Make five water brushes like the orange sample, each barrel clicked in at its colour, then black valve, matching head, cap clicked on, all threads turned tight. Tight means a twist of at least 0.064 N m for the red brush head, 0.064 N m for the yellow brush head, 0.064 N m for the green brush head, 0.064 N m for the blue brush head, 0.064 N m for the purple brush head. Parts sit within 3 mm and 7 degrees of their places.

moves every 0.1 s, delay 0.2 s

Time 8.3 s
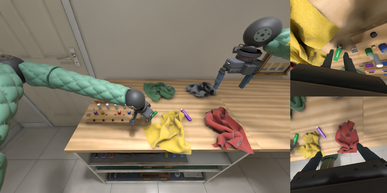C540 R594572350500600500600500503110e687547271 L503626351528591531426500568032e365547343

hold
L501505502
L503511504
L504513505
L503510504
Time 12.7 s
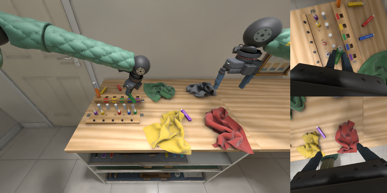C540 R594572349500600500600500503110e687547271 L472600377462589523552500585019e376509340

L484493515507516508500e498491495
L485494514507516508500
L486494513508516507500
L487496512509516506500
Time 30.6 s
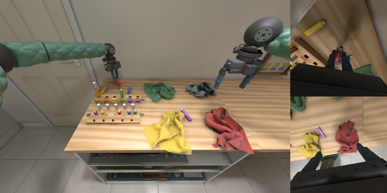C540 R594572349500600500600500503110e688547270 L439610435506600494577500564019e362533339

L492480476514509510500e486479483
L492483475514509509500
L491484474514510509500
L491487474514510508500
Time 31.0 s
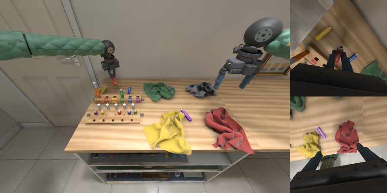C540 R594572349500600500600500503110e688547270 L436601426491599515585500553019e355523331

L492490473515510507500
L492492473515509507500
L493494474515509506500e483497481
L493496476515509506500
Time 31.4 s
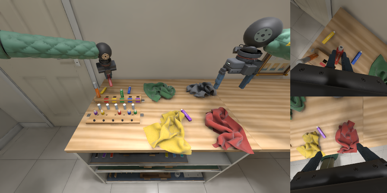C540 R594572349500600500600500503110e688547270 L433597416484591538592500539019e345518320

L494498476516510505500
L494501478516510504500
L494503480516509504500
L495505481516509504500
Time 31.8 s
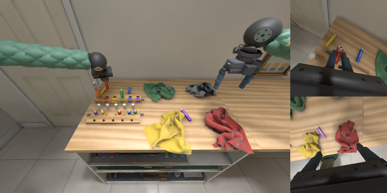C540 R594572350500600500600500503110e688547271 L431596406484579560597500526019e336518311

L497507484517510503500
L498508487517510502500
L499511490517510501500
L500512493517509501500e489525492
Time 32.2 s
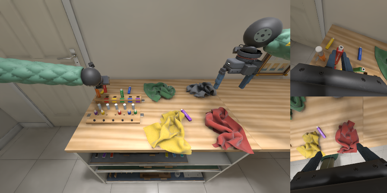C540 R594572350500600500600500503110e688547271 L429598399490562578599500513019e328525303

L500512496513507500500
L500511498508505500500
L499507500
hold
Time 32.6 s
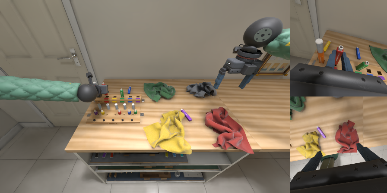C540 R594572350500600500600500503110e688547271 L430603397499544590600500501019e323535298

L500499499
L500499499501500500500
hold
L499499499
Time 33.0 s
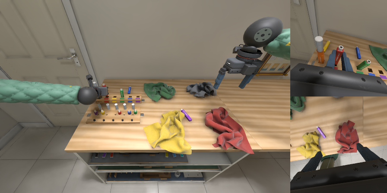C540 R594572350500600500600500503110e688547271 L430605397500543590600500500019e322537298

L499499499
L500505499
L500511500
L500513500
L499513499e501514505
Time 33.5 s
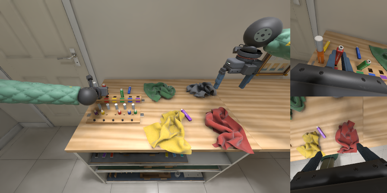C540 R594572350500600500600500503110e688547271 L430606397500542591600500500019e322538298

L500515499e500521504
L499516499e501521504
L500517499e502512506
L500517499e504510507
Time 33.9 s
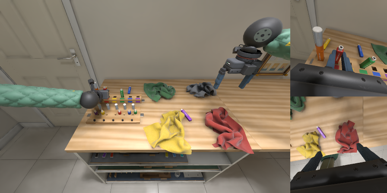C540 R594572350500600500600500503110e688547271 L430612397500542591600500500019e322543300

L500513500
hold
L500509500
hold
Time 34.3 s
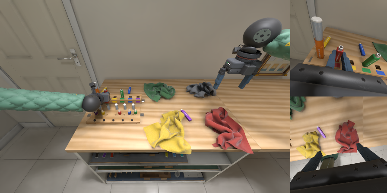C540 R594572350500600500600500503110e688547272 L430616398500540592600501500019e322547301

L500508500
L500505500
L500501500497500499511
L500500500
hold
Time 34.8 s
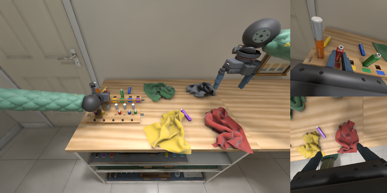C540 R594573351500600500600500503110e688547272 L430616398500540592600501500019e322547301

hold
L500496497
L499487494
L499476491
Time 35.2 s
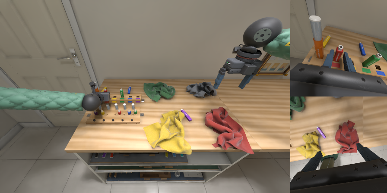C540 R594572350500600500600500503110e688547271 L430616397500542591600500500030e322546300

L499466491497501500500
L499461492492501500503e498473490
L498464498487501500500e501467493
L497469504483502500500e504467496
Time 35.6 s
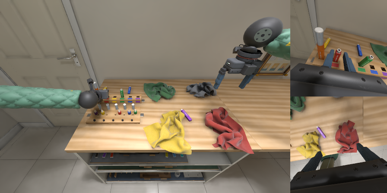C540 R594572350500600500600500503110e688547271 L430608394500544590600500500030e321543296

L495476509482502500500e507468500
L494482511482502501500e508472504
L493487513481502501500e511476509
L492491516481502500500e513479512
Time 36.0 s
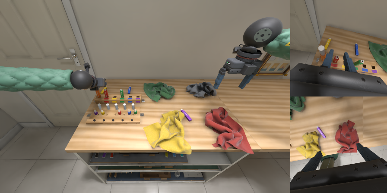C540 R594572350500600500600500503110e688547271 L429595396502563578600500497033e321529293

L491496518481502500500
L491501520481502501500
L490505521481502501500
L490508522482502501500
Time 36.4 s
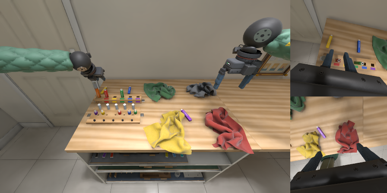C540 R594572350500600500600500503110e688547271 L426591403504581558600500494033e325520296

L489512522482502502500
L489514522482502502500e525499533
L489518521481501502500e527502535
L489518521482501502500e528507536
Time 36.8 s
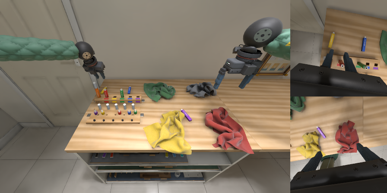C540 R594572350500600500600500503110e688547271 L422595412503594534600500491033e332517305

L490521520482502502500e530512538
L490521519482502502500e532513538
L490523516482502502500e533516538
L491523514482502503500
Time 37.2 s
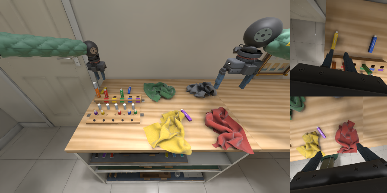C540 R594572349500600500600500503110e688547270 L418603422501600508599500489033e343519318

L492523511482502503500e533528536
L494523508482502503500e532536535
L494523504483502503500
L496521501484502503500
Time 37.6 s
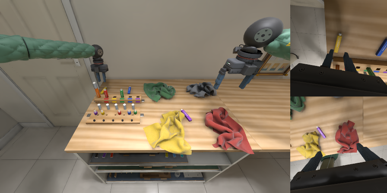C540 R594572349500600500600500503110e688547270 L414613428497598481599500486033e355526332

L497519499489501502500
L499517498495501501500
L498511498
L499504499500500500500
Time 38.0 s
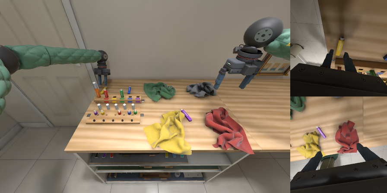C540 R594572349500600500600500503110e688547269 L413623429493591459599500483033e364536340

hold
hold
hold
L499499499
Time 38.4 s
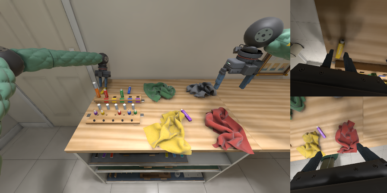C540 R594572349500600500600500503110e688547270 L413626429493591458599500483033e365539342

hold
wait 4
L500505496500498500500
L501512494500497500500e506509505
L500515495
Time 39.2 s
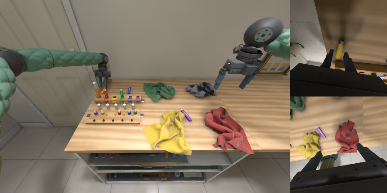C540 R594572349500600500600500503110e688547270 L413626429493591458599500483033e365539341

L500512498500499500500
L500507499
hold
hold
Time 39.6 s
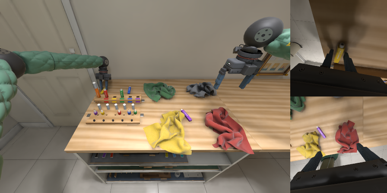C540 R594572349500600500600500503110e688547270 L413632428494590458599500486033e365541342

L499499498501500500467
L499499499
hold
hold
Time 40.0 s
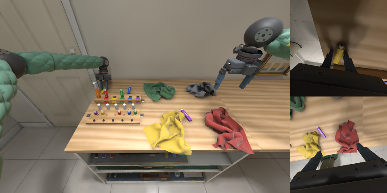C540 R594572349500600500600500503110e688547270 L413633428494591458599500486027e364541342

hold
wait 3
L499489499502500499500
L500479499505499499500
L501471498510499499500e491484492
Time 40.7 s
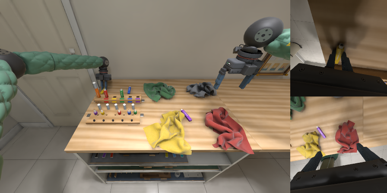C540 R594572349500600500600500503110e688547270 L413633428494591459599500486019e364541342

L503468497515499498500e484481486
L507466494518498497500e478481480
L508467491518498497500e477483478
L510467489518499498500e479484478
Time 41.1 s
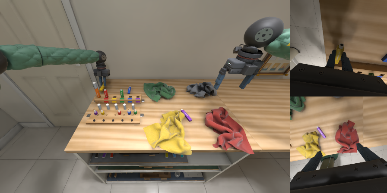C540 R594572349500600500600500503110e688547270 L414621427496597475599500488019e358534336

L513467487519499498500e479485477
L515469484519498498500e480487477
L516470482519498497500e482488478
L516473480518498498500e484490479
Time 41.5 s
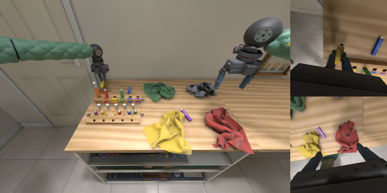C540 R594572349500600500600500503110e688547270 L420608423500600501599501490019e346526324

L516475479518499498500e485492480
L517478478518499498500
L517481478518499498500
L518484478519498499500
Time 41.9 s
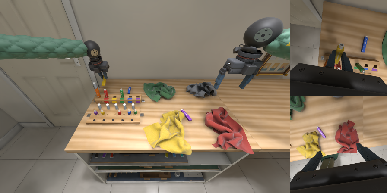C540 R594572349500600500600500503110e688547270 L427597415502596528600500492019e338520313

L518487479519498499500
L516493480518498499500
L515497481518499499500e496505497
L514501481519499499500
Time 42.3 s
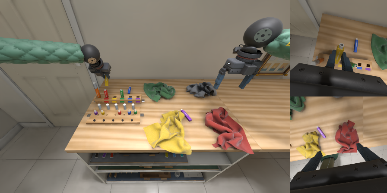C540 R594572350500600500600500503110e688547271 L435591407502585553600500495019e332519306

L512505483519499499500
L510511486518498499500
L509516489519498500500
L507522492519498500500
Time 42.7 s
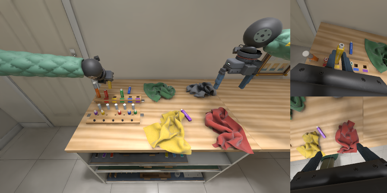C540 R594572350500600500600500503110e688547271 L440592400502568574600500497019e330523304

L505526494518499500500
L502525496514499500500e503527513
L500520498509500500500
L500510499
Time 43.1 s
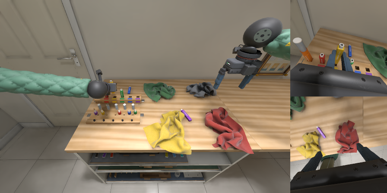C540 R594572350500600500600500503110e688547271 L443603397500547588600500500019e330535309

L499504499
hold
hold
hold
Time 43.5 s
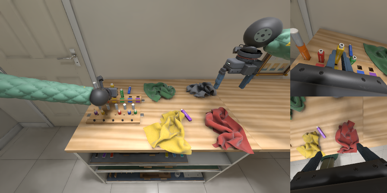C540 R594572350500600500600500503110e688547271 L444607396500542591600500500019e331540311

L499505500
L499512500
L499515500
L499513499
L499514499
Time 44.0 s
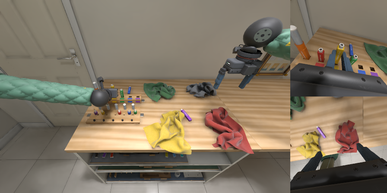C540 R594572350500600500600500503110e688547271 L443609397500543591600500500019e331541312

L499515499
L499517499500500499500e505508507
L499516499
L499512499
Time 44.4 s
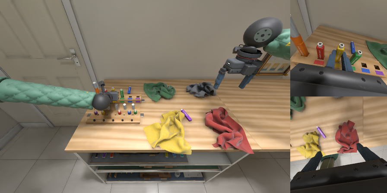C540 R594572350500600500600500503110e688547271 L443615397500542591600500500019e331545313

L499508499
hold
hold
L499504499
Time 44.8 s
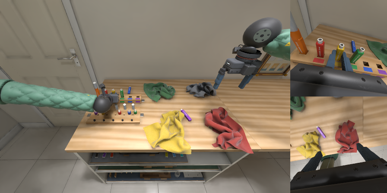C540 R594572350500600500600500503110e688547272 L443618397500540592600500500019e332546314

L499501499498500500511
L499500499
hold
hold
L500496498
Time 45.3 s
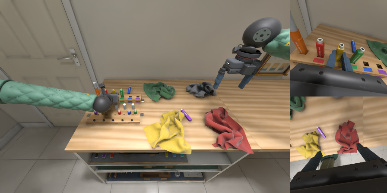C540 R594572350500600500600500503110e688547271 L443618397500541591600500500020e332546314

L500485494
L500475491499500500500
L500471490497499500500
L502473491493499500503
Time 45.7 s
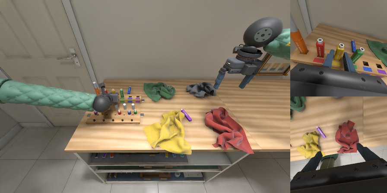C540 R594572350500600500600500503110e688547271 L443616396500542591600500500030e332545313

L508478493488498499500e510473506
L516483494484496499500
L528487493481496499500
L537490492481496499500
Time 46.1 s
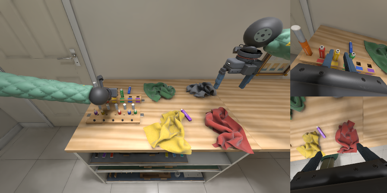C540 R594572350500600500600500503110e688547271 L445606393499551586600500501033e332536311

L545492490481496499500
L550495489481496499500
L553498488482496498500e551484539
L555500488483497498500
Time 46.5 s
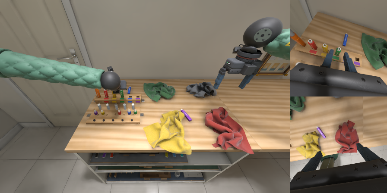C540 R594572350500600500600500503110e688547271 L460601390495572569600500508033e345525323

L554501489484497498500
L555503489484497498500
L554504489486497497500e551504530
L554505489486497497500
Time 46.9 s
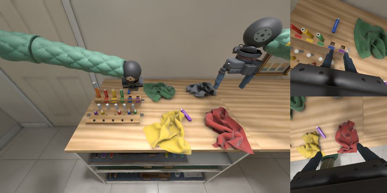C540 R594572350500600500600500503110e687547271 L483602385494587549599500513033e366520338

L555505489486497497500
L556507489486497497500
L554508489486497497500e552520523
L554509489485497497500e549520520
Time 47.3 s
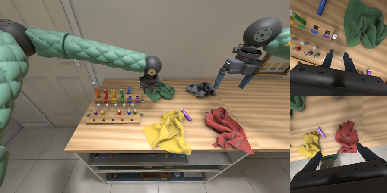C540 R594572349500600500600500503110e687547271 L506604381495596529598500517033e387522350

L554509489485497496500e549524518
L555512488484497495500e549532517
L552514488484496495500e547537515
L551516488482496495500e545539512
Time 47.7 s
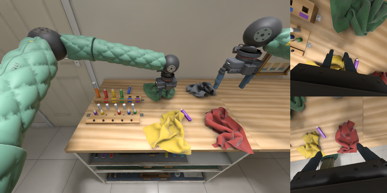C540 R594572349500600500600500503110e687547271 L529608376498600507598500522033e407529358

L544516490482496495500
L537518491482496494500
L528518492483496494500
L517518492484497494500
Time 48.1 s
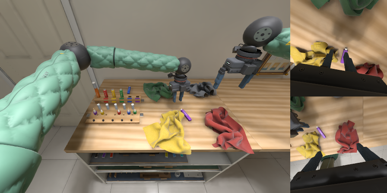C540 R593572349500600500600500503110e686546271 L550615372504598482596501527033e424542363

L510517492489498495500e511531501
L504517492495498498500e508522500
L502510494499499499500e507513500
L500504496
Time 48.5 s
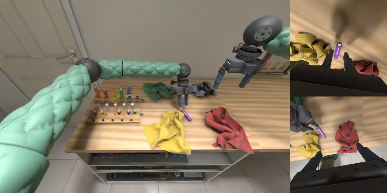C540 R593572349500600500600500503110e686546271 L559623369513591461595500532033e429558363

L499500499
L499499500500500500500
L499498500
hold
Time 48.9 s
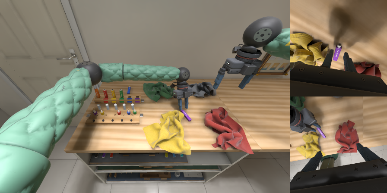C540 R593572349500600500600500503110e686547271 L560627368514591460595500532033e429561364

hold
hold
L499505496
L499511494
L499513493
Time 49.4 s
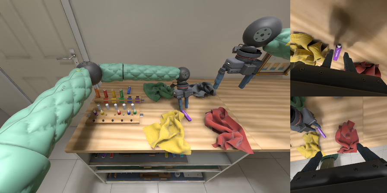C540 R593572349500600500600500503110e686547271 L560627368514591460595500532033e429561363

L500510493
L500506495
hold
hold
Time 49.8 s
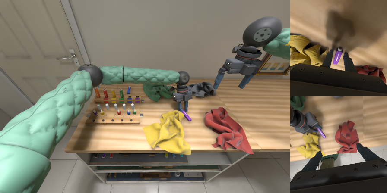C540 R593572349500600500600500503110e686547271 L560632365514591460595500532033e429564363

L499498499500499500467
hold
hold
hold
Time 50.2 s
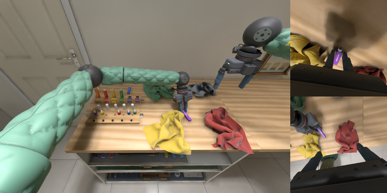C540 R593572349500600500600500503110e686547271 L560633365514591460594500533020e429565363

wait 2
L499488500502501501500e507492501
L497476500505502502500e505481501
Re500500501 L493465502511502503500e504466501
L488462505515503504500e502459500
L481462508517504505500e497455498
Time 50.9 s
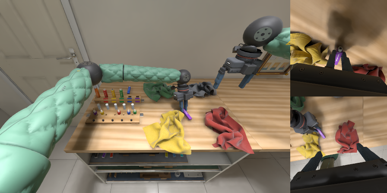C540 R593572349500600500600500503110e686546271 L560628365512592463595500532019e429560363

L476464510517504506500e493456496
L470468511518504506500e487459494
L466470513518504505500e483463493
L462473514518504504500e477466491
